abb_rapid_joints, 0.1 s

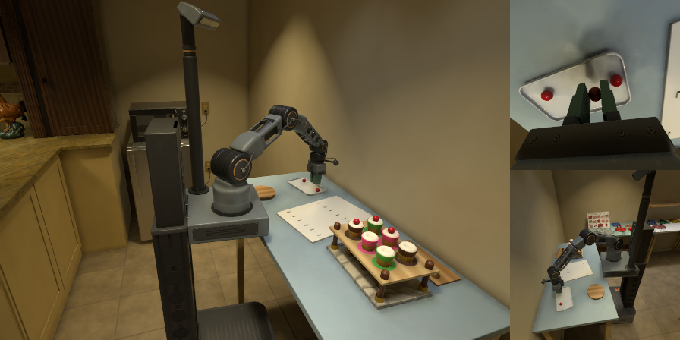R joints -34 58 70 0 52 27, 537 316 912, 1 0 -100, 12 -99 0, 19. Torso joints 580. Base. Camera -61 -987 1522, 19 91 -37, 98 -20 1
MoveAbsJ [-33.6,58.1,70.1,-0.5,51.5,27.3], vmax, fine, tool0;
g_MoveTo 19.1;
Set_torso [580.3];
Set_base [0.0,0.0,0.0];

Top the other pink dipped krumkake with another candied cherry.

MoveAbsJ [-30.8,50.6,77.8,-0.1,51.6,26.6], vmax, fine, tool0;
g_MoveTo 16.6;
